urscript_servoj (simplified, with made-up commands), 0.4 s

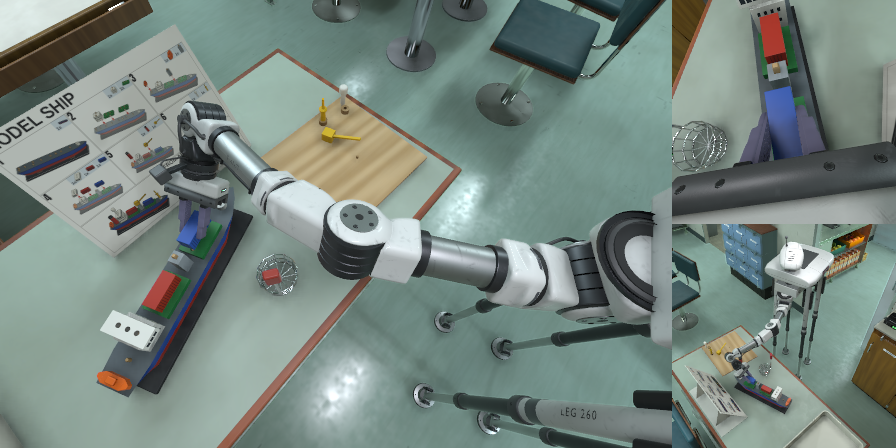R joints -20 98 109 49 109 102 -117, 917 114 981, -3 68 -73, 100 4 0, 29. Torso joints 672. Base. Camera 556 268 1625, 13 -40 -91, -92 -38 3
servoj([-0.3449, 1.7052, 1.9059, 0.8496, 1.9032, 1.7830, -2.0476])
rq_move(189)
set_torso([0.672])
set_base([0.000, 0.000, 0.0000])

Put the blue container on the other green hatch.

servoj([-0.3415, 1.6967, 1.9088, 0.8422, 1.9064, 1.7751, -2.0474])
rq_move(215)
set_base([0.000, 0.000, -0.0002])
